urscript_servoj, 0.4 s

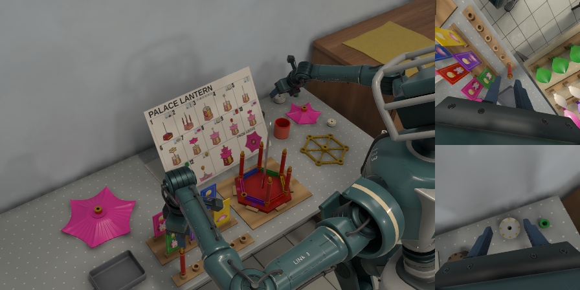R joints 81 33 -99 52 -113 47 -133, 715 -338 42, 57 -15 -81, -26 -97 -1, 66. L joints 118 87 -110 105 94 -97 49, 372 461 175, -1 -1 -100, -51 86 -1, 29. Torso joints 323. Base. Camera -202 918 1175, 52 -52 -68, -69 -72 2
servoj([1.4169, 0.5784, -1.7212, 0.9015, -1.9800, 0.8189, -2.3189]) # right
rq_move(101) # right
servoj([2.0662, 1.5156, -1.9251, 1.8338, 1.6481, -1.7000, 0.8528]) # left
rq_move(189) # left
set_torso([0.323])
set_base([0.000, 0.000, 0.0000])

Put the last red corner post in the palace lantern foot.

servoj([2.0273, 1.5284, -1.9411, 1.8196, 1.6160, -1.6513, 0.8191]) # left
